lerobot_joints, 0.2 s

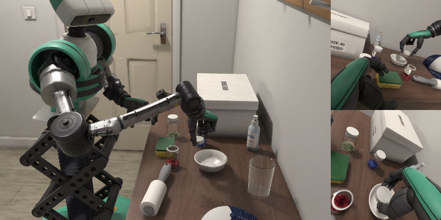R joints 53 61 -33 96 95 -78 -40, 515 -281 111, 0 0 -100, 46 89 0, 33, tips 15 23 124, 24 71 125, 6 70 125, -10 43 56, -22 41 51. L joints 15 27 -70 139 -32 -60 110, 308 -126 87, 24 -83 -50, -97 -18 -16, 64, tips 15 -7 124, 24 -86 125, 7 -86 125, -10 -40 66, -21 -39 60. Torso joints 235. Camera 486 -1212 639, -8 91 -41, 100 8 -1
{"right_j1.pos": 52.7, "right_j2.pos": 61.3, "right_j3.pos": -33.1, "right_j4.pos": 95.8, "right_j5.pos": 94.8, "right_j6.pos": -78.2, "right_j7.pos": -40.2, "right_grip.pos": 34, "right_thumb_x.pos": 15.3, "right_thumb_y.pos": 23.2, "right_thumb_z.pos": 123.9, "right_index_x.pos": 23.7, "right_index_y.pos": 71.3, "right_index_z.pos": 125.2, "right_middle_x.pos": 6.4, "right_middle_y.pos": 70.3, "right_middle_z.pos": 124.6, "right_ring_x.pos": -10.1, "right_ring_y.pos": 42.7, "right_ring_z.pos": 56.1, "right_little_x.pos": -21.7, "right_little_y.pos": 41.4, "right_little_z.pos": 51.1, "left_j1.pos": 15.1, "left_j2.pos": 26.7, "left_j3.pos": -70.0, "left_j4.pos": 138.7, "left_j5.pos": -31.6, "left_j6.pos": -59.7, "left_j7.pos": 109.6, "left_grip.pos": 67, "left_thumb_x.pos": 14.7, "left_thumb_y.pos": -6.9, "left_thumb_z.pos": 124.0, "left_index_x.pos": 24.0, "left_index_y.pos": -86.3, "left_index_z.pos": 125.1, "left_middle_x.pos": 6.8, "left_middle_y.pos": -86.1, "left_middle_z.pos": 125.1, "left_ring_x.pos": -10.1, "left_ring_y.pos": -40.4, "left_ring_z.pos": 66.1, "left_little_x.pos": -21.5, "left_little_y.pos": -39.2, "left_little_z.pos": 59.7, "t1.pos": 235.5}

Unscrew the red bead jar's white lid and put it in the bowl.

{"right_j1.pos": 51.4, "right_j2.pos": 61.6, "right_j3.pos": -34.0, "right_j4.pos": 97.3, "right_j5.pos": 89.0, "right_j6.pos": -72.1, "right_j7.pos": -29.9, "right_grip.pos": 18, "right_thumb_x.pos": 17.2, "right_thumb_y.pos": 41.7, "right_thumb_z.pos": 119.0, "right_index_x.pos": 22.6, "right_index_y.pos": 62.6, "right_index_z.pos": 123.3, "right_middle_x.pos": 6.4, "right_middle_y.pos": 62.8, "right_middle_z.pos": 122.4, "right_ring_x.pos": -10.2, "right_ring_y.pos": 43.0, "right_ring_z.pos": 55.7, "right_little_x.pos": -21.4, "right_little_y.pos": 41.4, "right_little_z.pos": 51.2, "left_j1.pos": 10.2, "left_j2.pos": 38.8, "left_j3.pos": -66.6, "left_j4.pos": 141.0, "left_j5.pos": -36.7, "left_j6.pos": -51.8, "left_j7.pos": 119.4, "left_grip.pos": 67, "left_thumb_x.pos": 14.7, "left_thumb_y.pos": -7.1, "left_thumb_z.pos": 124.0, "left_index_x.pos": 23.9, "left_index_y.pos": -86.0, "left_index_z.pos": 125.1, "left_middle_x.pos": 6.7, "left_middle_y.pos": -86.3, "left_middle_z.pos": 125.1, "left_ring_x.pos": -10.2, "left_ring_y.pos": -40.6, "left_ring_z.pos": 65.5, "left_little_x.pos": -20.6, "left_little_y.pos": -38.8, "left_little_z.pos": 59.6, "t1.pos": 236.1}
